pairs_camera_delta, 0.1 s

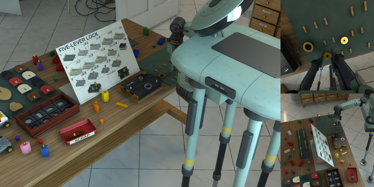R 188 -150 1936, 0 78 63, 90 -27 34, 23. Base. Camera 1960, 0 -78 -63

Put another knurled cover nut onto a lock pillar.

position x=-11 y=+0 z=-14 rotation rx=-0.1 ry=-18.3 rz=-14.7 grip=-9 | base forward=+0 left=+0 turn_left=+0.0
